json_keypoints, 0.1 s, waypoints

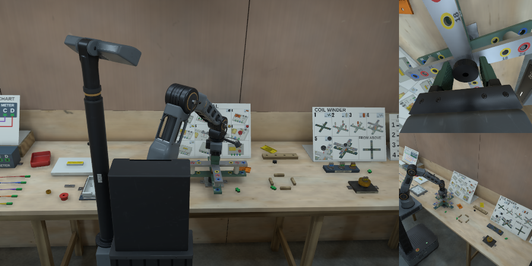R 403 -250 134, 1 0 -100, -99 12 -1, 54. Base. Camera -999 -83 978, 89 -5 -45, -4 -100 4
{"arm": {"points": [402.4, -249.4, 254.4, 440.0, -253.9, 134.7, 366.3, -245.2, 134.2]}, "base": [0.0, 0.0, 0.000]}

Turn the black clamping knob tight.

{"arm": {"points": [402.9, -249.6, 254.7, 433.1, -253.7, 134.9, 374.4, -246.2, 134.5]}}
